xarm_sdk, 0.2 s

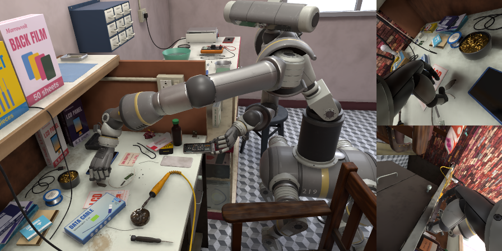R 478 241 757, 94 15 -31, -16 99 0, 40, tips 13 4 104, 13 74 105, 5 38 54, -8 36 49, -18 35 44. L 815 493 782, -1 -2 -100, -23 -97 2, 10, tips 14 -23 91, 14 -55 91, 5 -36 63, -8 -34 56, -18 -33 50. Camera 370 1133 1386, 19 -84 -50, -98 -19 -6
right.set_servo_cartesian([478.2, 240.6, 757.0, 179.9, 72.1, -170.9])
right.set_gripper_position(418)
right.move_thumb(13.1, 3.7, 104.3)
right.move_index(12.9, 74.0, 104.9)
right.move_middle(5.1, 37.8, 54.5)
right.move_ring(-8.2, 35.7, 48.6)
right.move_little(-17.8, 34.8, 44.2)
left.set_servo_cartesian([814.7, 492.9, 781.5, 179.1, 0.2, -13.6])
left.set_gripper_position(103)
left.move_thumb(14.5, -23.4, 90.6)
left.move_index(14.5, -55.1, 91.5)
left.move_middle(5.5, -36.5, 62.7)
left.move_ring(-8.1, -33.8, 55.7)
left.move_little(-18.3, -32.7, 49.9)

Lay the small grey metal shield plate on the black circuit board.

right.set_servo_cartesian([478.3, 240.7, 756.6, 179.8, 72.0, -170.9])
right.set_gripper_position(257)
right.move_thumb(13.4, 11.8, 104.3)
right.move_index(13.3, 65.4, 105.0)
right.move_middle(5.1, 37.9, 54.4)
right.move_ring(-8.3, 35.0, 48.1)
right.move_little(-16.9, 34.0, 44.9)
left.set_servo_cartesian([821.3, 494.9, 764.5, 179.1, 0.2, -12.5])
left.set_gripper_position(101)
left.move_thumb(14.5, -23.5, 90.5)
left.move_index(14.3, -54.8, 91.3)
left.move_middle(5.4, -37.3, 62.4)
left.move_ring(-8.9, -33.3, 55.4)
left.move_little(-18.0, -32.8, 49.3)
